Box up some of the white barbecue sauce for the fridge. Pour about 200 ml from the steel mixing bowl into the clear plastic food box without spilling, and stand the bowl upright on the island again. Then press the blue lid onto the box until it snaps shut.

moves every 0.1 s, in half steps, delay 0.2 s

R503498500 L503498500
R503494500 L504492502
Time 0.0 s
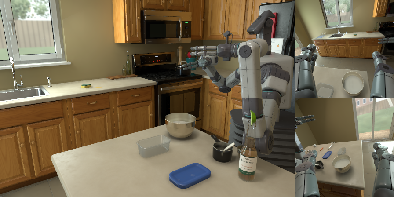C516 R574550611433508426428517567126t500425646i512574647m488574647e660604710 L565522518430510570571516569126t500575645i512426647m488426647e614608464

R504482502e504476507 L506482500e512484492
R504468502e510456510 L506470500e522470488
R506456500e513446507 L506458500e523460489
R506452500e508442506 L506450500e520452489
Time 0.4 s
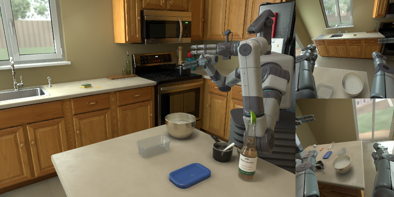C516 R574548611433508426428517567126t500425646i512574647m488574647e660602710 L565520518430510570571516569126t500575645i512426647m488426647e614606463

R504444502e503440506 L504442502e515444486
R501446501e503442503 L501448501e513446488
R500454500e507446502 L500452500e516454493
R500456500e507450502 L501456501e514458498
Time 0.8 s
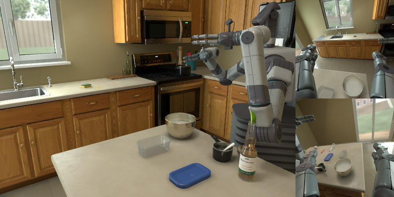C516 R575536611433508426428517567126t500425646i512574647m488574647e661590712 L566508517430510570571516569126t500575645i512426647m488426647e618595460

R501456501e507450502 L503456503e513458496
R504456502e508450503 L501456501e513458496
R504458502e507452502 L501456501e510458496
R501458501e506454500 L501458501e510458496
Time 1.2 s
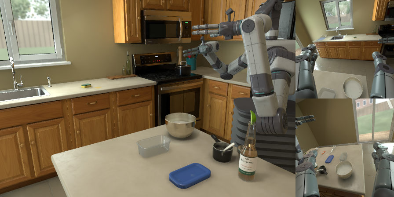C516 R574527611433508426428517567126t500425646i512574647m488574647e662578712 L566499518430510570571516569126t500575645i512426647m488426647e621584458

R501458501e506454500 L501458501e511460497
R501458501e507452502 L503456500e511458497
R501458501e506450503 L503456500e511456495
R501460501e506452503 L501458501e511458495
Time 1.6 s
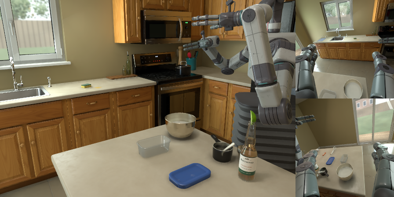C516 R574518611433508426428517567126t500425646i512574647m488574647e664567713 L565490518430510570571516569126t500575645i512426647m488426647e623574457

R503468500e510456502 L501468501e514468503
R503482500e510470505 L504482502e513482505
L504492502e508494500
Le502500496
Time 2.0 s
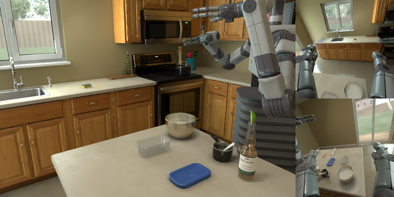C516 R574510611433508426428517567126t500425646i512574647m488574647e665557713 L565482518430510570571516569126t500575645i512426647m488426647e626566457

hold
hold
hold
L504510502503496494500t500495500i500505500m500505500
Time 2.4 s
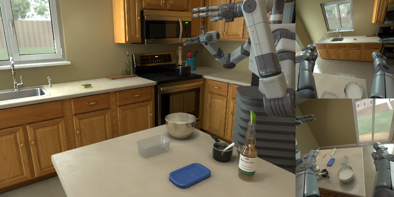C516 R574511611433508426428517567126t500425646i512574647m488574647e666555713 L565483518430510570571516569126t500575645i512426647m488426647e627565457

L504530504506492489500t500490500i500510500m500510500
R504496502 L501560507511488479500t500488500i500512500m500512500
L497586508516484468500t500490500i500511500m500511500
L489602505518480461500t500492500i500511500m500511500
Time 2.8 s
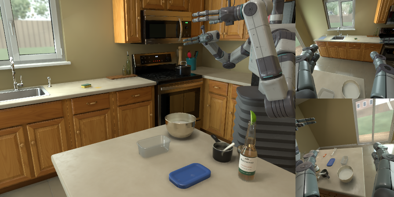C516 R574510611433508426428517567126t500425646i512574647m488574647e666555713 L565488518428513568569509572118t500568646i512433647m488433647e629567458

L480606502517478459500t500494500i500511500m500511500
L475610499518476458500t500494500i500511500m500511500
L475610499521476458500t500494500i500511500m500511500e556532530
L480610505521476458500t500493500i500511500m500511500e551528531
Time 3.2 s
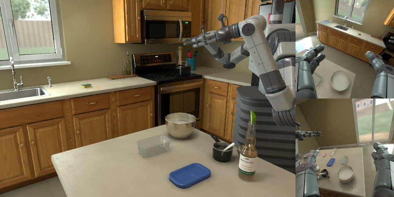C516 R574510611433508426428517567126t500425646i512574647m488574647e666555713 L561512519423526559555480581094t500558646i512446647m488446647e642578464

L487612510518476458500t500492500i500511500m500511500e550522530
L497612514518478458500t500492500i500512500m500512500e552520528
L507614519520476457500t500491500i500512500m500512500e554518531
L516610520518476458500t500491500i500505500m500505500e554516534
